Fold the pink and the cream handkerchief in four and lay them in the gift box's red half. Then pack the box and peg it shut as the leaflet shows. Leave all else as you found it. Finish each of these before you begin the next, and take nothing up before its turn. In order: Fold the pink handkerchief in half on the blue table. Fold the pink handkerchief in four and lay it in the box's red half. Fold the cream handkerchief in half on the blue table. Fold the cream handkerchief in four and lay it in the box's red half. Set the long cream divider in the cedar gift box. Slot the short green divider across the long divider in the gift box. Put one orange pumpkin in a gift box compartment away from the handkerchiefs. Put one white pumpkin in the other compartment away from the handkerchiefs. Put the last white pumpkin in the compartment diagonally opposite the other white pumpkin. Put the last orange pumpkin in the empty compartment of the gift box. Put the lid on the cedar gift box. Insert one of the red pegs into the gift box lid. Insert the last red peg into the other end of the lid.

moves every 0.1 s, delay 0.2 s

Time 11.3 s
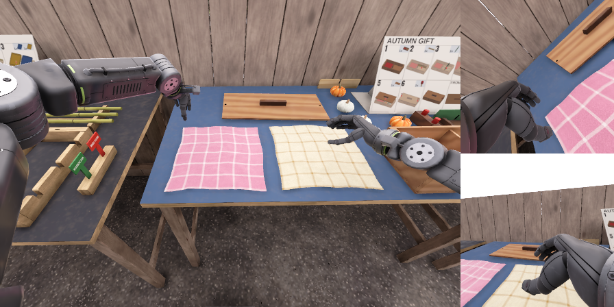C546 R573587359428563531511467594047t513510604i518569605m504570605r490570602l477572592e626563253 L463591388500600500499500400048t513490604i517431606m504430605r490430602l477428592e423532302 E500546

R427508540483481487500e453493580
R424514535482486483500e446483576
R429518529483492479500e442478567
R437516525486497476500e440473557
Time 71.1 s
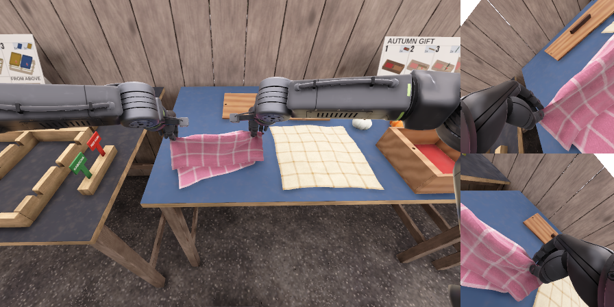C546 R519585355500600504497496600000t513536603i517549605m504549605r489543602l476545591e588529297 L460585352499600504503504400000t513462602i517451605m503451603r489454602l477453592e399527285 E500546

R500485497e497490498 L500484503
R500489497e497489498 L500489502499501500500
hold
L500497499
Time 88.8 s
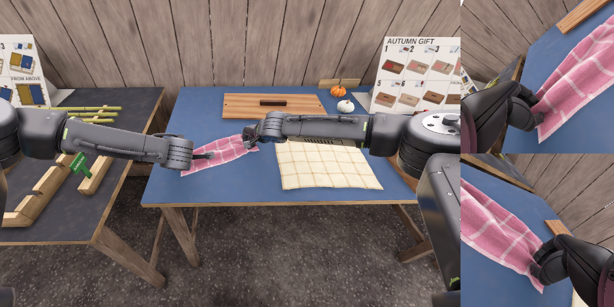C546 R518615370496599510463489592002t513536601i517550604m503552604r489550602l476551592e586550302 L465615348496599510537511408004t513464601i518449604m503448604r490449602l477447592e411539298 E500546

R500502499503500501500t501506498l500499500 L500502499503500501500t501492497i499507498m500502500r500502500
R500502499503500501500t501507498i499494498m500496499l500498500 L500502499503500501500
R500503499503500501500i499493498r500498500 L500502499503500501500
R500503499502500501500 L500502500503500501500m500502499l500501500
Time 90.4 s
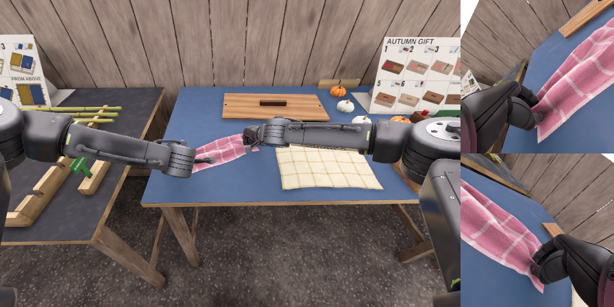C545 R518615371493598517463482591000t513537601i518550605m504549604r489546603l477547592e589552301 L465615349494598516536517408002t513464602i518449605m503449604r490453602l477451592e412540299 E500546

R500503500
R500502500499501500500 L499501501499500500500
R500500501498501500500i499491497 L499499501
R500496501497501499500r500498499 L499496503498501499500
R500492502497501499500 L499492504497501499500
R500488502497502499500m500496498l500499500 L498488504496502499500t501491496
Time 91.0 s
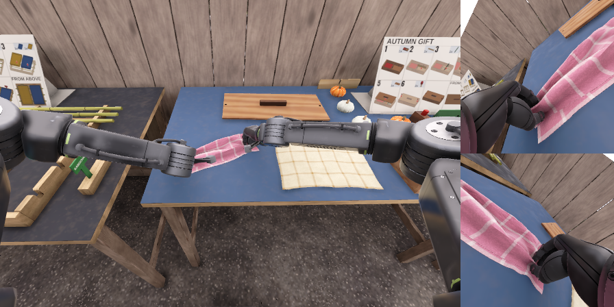C546 R518615371494599515464484592000t513537602i518550605m504549605r490546603l477547592e588551301 L464614349494599515536516408002t513463602i518450605m503449604r490453602l477451592e412540299 E500546

R499486501497502498500t501510496 L498486504497502499500
R499486501496502498500 L498486504497502498500
R499486501496502498500 L498486505496501498500
R500486502496502499500i499491497 L498486505496501499500
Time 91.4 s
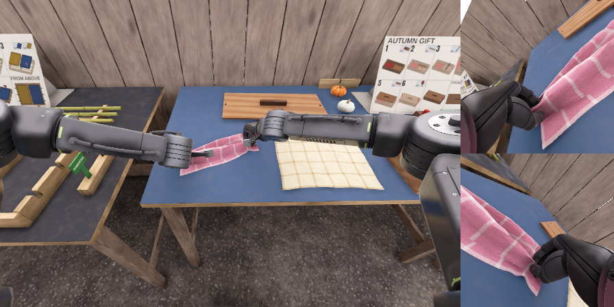C546 R518611371496599512466487593000t513537602i518549605m503549605r490545602l477546592e586548301 L464611350496599511534512407002t513463602i518450605m503449604r490453602l477451592e410537296 E500546

R500486502496502499500 L499486505496502499500
R500486502496502499500 L499487504497502499500e500491498
R500488501 L499488504497502499500
R500490500498501499500m500495499 L499490503
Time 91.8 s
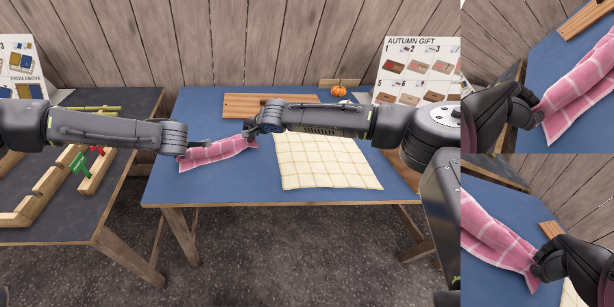C546 R518606372497600507468493594000t513537602i517549605m503549605r490545602l477546592e585545302 L464606352498600506533507406002t513463602i518450604m503449604r490453602l477451592e409534295 E500546

R501493500 L499493502
Rr500499500 L499496500
Rt502511496i500490497l500499500
R500499499m501495498r500498500 L500499499
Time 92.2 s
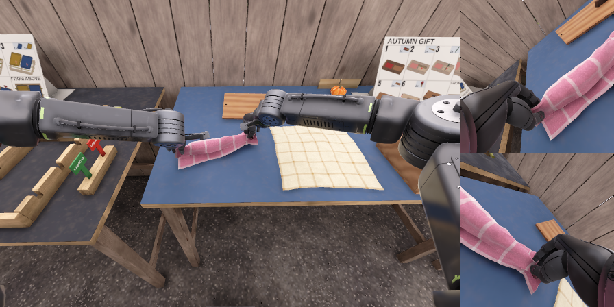C546 R518603372498600504469496595000t513537602i517549605m503548605r490545602l477546592e584543302 L463603353498600504532505405002t513463602i518450604m503449604r490453602l477451592e409533295 E500546

hold
Rt501512495i499490496l500499500
Rm500494497
Rr500499500
hold
R500498499 L500498500
R500496500 L500496501
R500493501499501500500 L499492503499501500500
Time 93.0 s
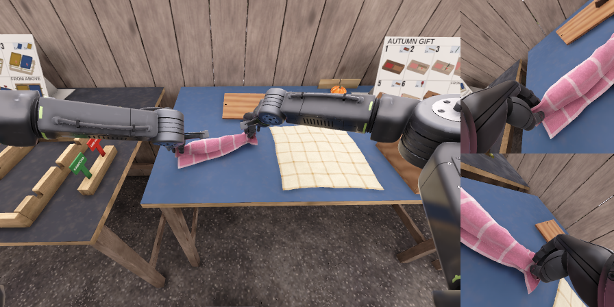C546 R518603372498600504469496595000t513537603i517549605m503548606r490542602l477544592e584543302 L463603353498600504532505405002t513463602i518450604m503449604r490453602l477451592e408533294 E500546

R499490501498501499500e494491501 L498489505498501499500
R499487502498502499500e491491503 L497487508497502499500
R498484504497502499500 L497485510497502499500
R498483506497503499500 L496485512497503499500
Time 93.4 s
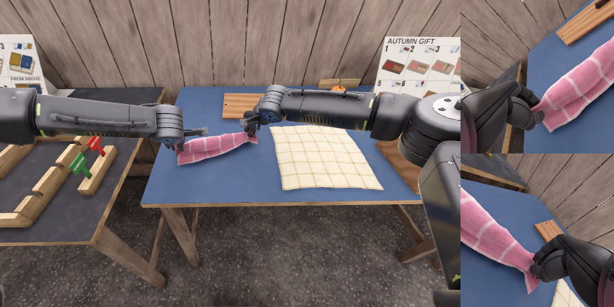C546 R518601373499600503470497595000t513537603i517549605m503548605r490542602l477544592e583541302 L463601355499600503531503405002t513463602i518450604m503449604r490453602l477451592e408532294 E500546

R498483507497503499500 L496486514497503499500
R498484508497502499500 L496487515497503499500
R497485509497502499500 L496488515497502499500
R497486511497502499500 L495489516497502499500
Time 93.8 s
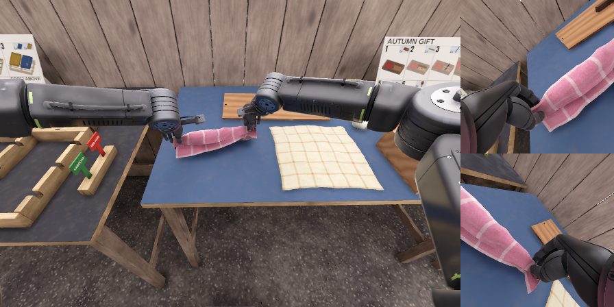C546 R517596375500600499473501596000t513537603i517549605m503548605r490542602l477544592e579539303 L461596359500600499527499404002t513463602i518450604m503449604r490453602l477451592e408530294 E500546

R496487512497503499500 L495490517497502499500
R496489513497503499500 L495491517498503499500
R496490513497503499500 L495492517498503499500
R496492512 L495493516498502499500
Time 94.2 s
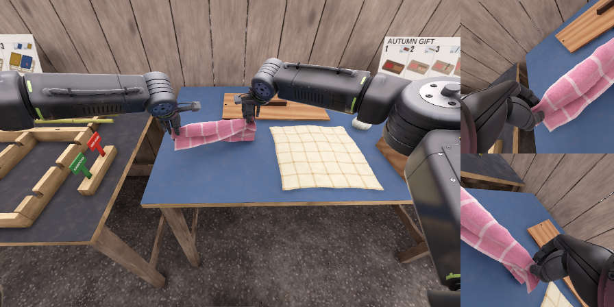C546 R516591379501600495476505597000t513537603i517549605m503548605r490542602l477544592e573538305 L460592365501600494525494403002t513463602i518450604m503449604r490453602l477451592e410530294 E500546

R497493511499501499500 L496494514e509499505
R498495509 L497495511499501500500
R499496506 L498497507
L499498504
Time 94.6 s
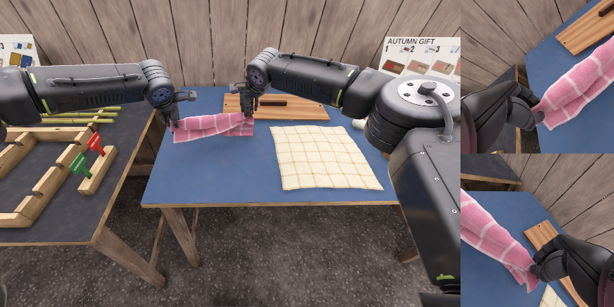C546 R515588384502600492478508597000t513537603i517549605m503548605r490542602l477544592e567538306 L458590371502600492522492403002t513463602i518450604m503449604r490453602l477451592e412530296 E500546

hold
hold
hold
hold
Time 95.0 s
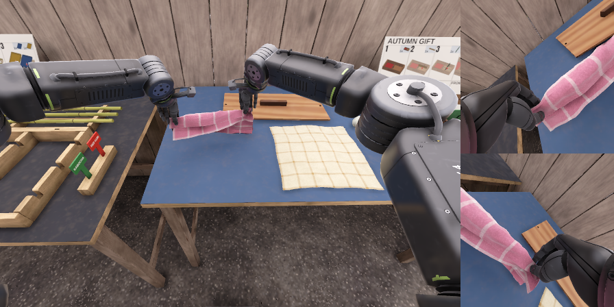C546 R515588385503600492478508597000t513537603i517549605m503548605r490542602l477544592e566539306 L458590373502600491522491403002t513463602i518450604m503449604r490453602l477451592e413530296 E500546

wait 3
R501501497 L500500498
R501502496 L500502497
R502505494 L500504495
R502507491499501501500 L501506493
R502510488497501500500 L502508491498501500500
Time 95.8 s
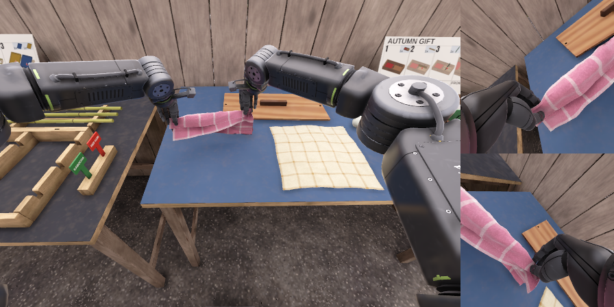C546 R515588384503600492478508597000t513537603i517549605m503548605r490542602l477544592e567539306 L457590372502600492522491403002t513463602i518450604m503449604r490453602l477451592e412531296 E500546

R503511486495502500500 L502509490496501499500
R503512485494502499500e501501500 L502510488494502499500
R503512484493502499500 L502509487493502499500
R502512483493502499500 L502509486493502499500
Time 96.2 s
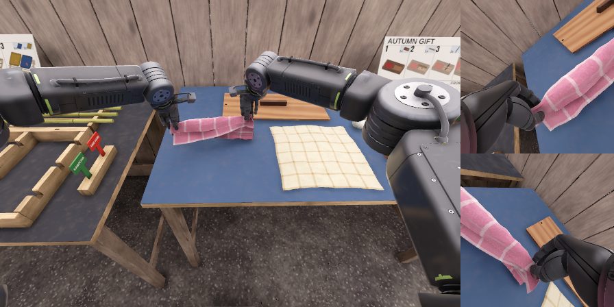C546 R516593380502599487480513597000t513537603i517549605m503548605r490542602l477544592e569539306 L458594369502599488521488403002t513463602i518450604m503449604r490453602l477451592e411532296 E500546

R503511482493502499500 L502508486493502499500
R503510481493502499500 L502508486493502498500
R503509481493502499500 L502508486493503499500
R503509481493502499500 L502507485493503499500
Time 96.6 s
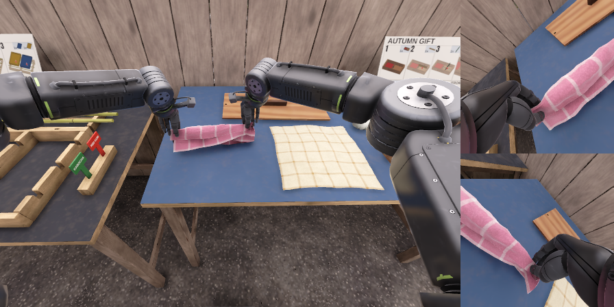C546 R516597374503598479482521596000t513537603i517549605m503548605r490542602l477544592e571539305 L459597364503598479518479404002t513463602i518450604m503449604r490453602l477451592e410533295 E500546

R503509481493502499500 L502507485493503499500
R503509481493502499500 L503506485493502499500l500501500
R503508481493503499500 L503506485493502499500
R503507481493503499500 L503506485493502499500
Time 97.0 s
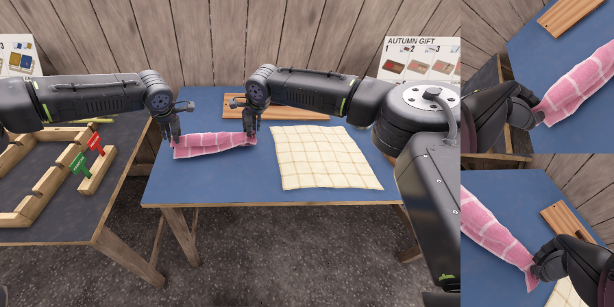C546 R517600368504596471485529594000t513537603i517549605m503548605r490542602l477544592e573540305 L459599359504596471514471405002t513463602i518450604m503449604r490453602l476451592e409534295 E500546

R503507481493502499500 L502505486493502499500
R503506483494502499500 L502504487494502499500e500500500
R502505485494501499500 L501503488495502499500
R502503489496501499500 L501503491496501499500
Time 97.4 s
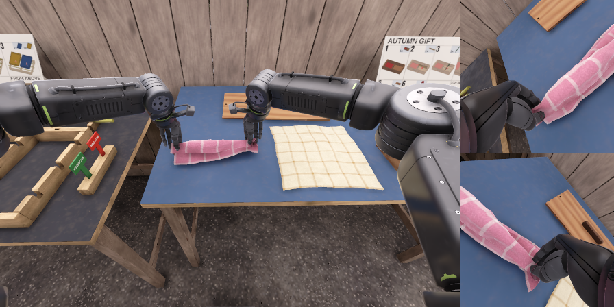C546 R518603361504593463488537592000t513537603i517549605m503548605r490542602l477544592e575541305 L460602354504593463512463408002t513463602i518450604m503449604r490453602l476452592e409535295 E500546

R501502492497501499500 L501502494m501503499
hold
L501499498
hold
